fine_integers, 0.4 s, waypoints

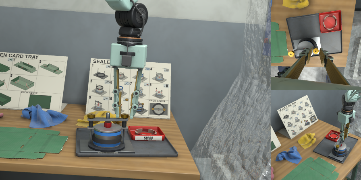R 660 -592 145, 0 0 -100, -12 -99 0, 35. Camera -554 -596 451, 98 -2 -18, -1 -100 7
65959,-59223,14479,-31351,1943,10,3509

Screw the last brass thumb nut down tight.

65963,-59226,14525,-30341,-8150,12,3513
